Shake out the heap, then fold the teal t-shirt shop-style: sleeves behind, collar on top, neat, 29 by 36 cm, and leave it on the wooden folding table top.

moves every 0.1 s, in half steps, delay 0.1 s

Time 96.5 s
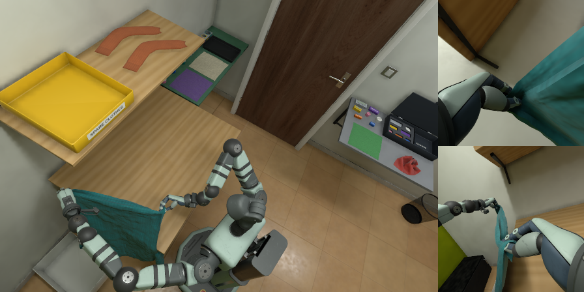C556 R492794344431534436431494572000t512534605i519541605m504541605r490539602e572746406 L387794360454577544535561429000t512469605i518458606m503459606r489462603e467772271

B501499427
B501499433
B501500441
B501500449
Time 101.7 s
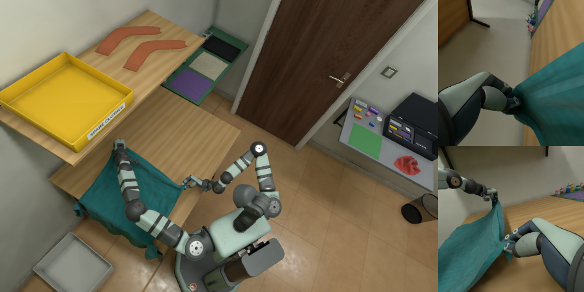C556 R516825386420551466459495591000t512533605i519541605m504541605r490539602e610769420 L422825438462586533508539408000t512469605i518458606m503459606r489462603e467777334

R506514503 L504514504
L504504499499500501500
hold
hold
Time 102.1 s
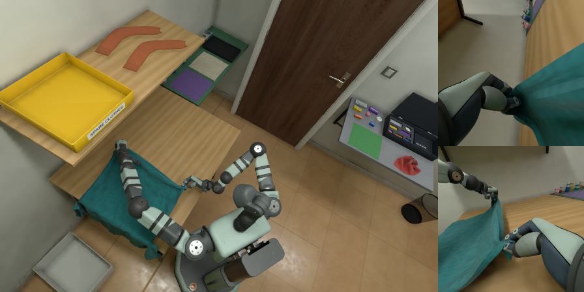C556 R517829388422553467459495591000t512533605i519541605m504541605r490539602e611772421 L423829439460587530508535407000t512469605i518458606m503459606r489462603e468779337

hold
B502496500
B508488500
B515477500
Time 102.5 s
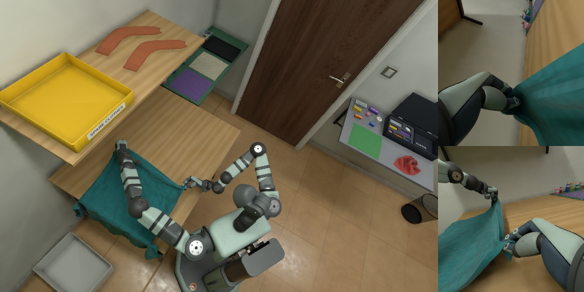C556 R517829388422553467459495591000t512533605i519541605m504541605r490539602e611772421 L423829439460587530508535407000t512469605i518458606m503459606r489462603e468779337

B522466500
B528458500
B532451500
B534448500
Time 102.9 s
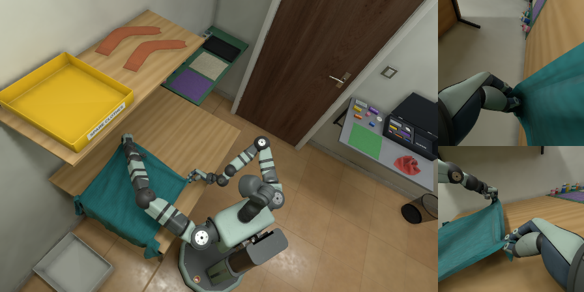C556 R524829402422553467459495591000t512533605i519541605m504541605r490539602e619772435 L431829453460587529508535407000t512469605i518458606m503458606r489462603e476779352

L500496497 B535446500
B535446500
R504498499 B532450500
B529456500
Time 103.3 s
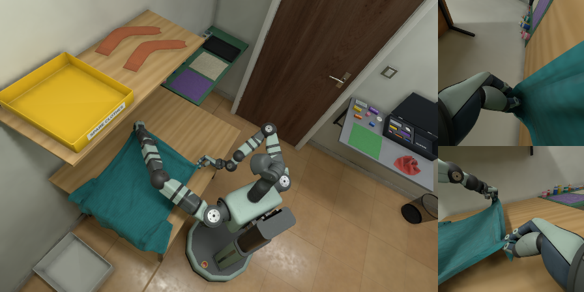C556 R537829425422553467458495591000t512533605i519541605m504541605r490539602e631772458 L444829477460587529508535407000t512469605i518458606m503458606r489462603e489779375

B524464500
B517474500
B510484500
hold
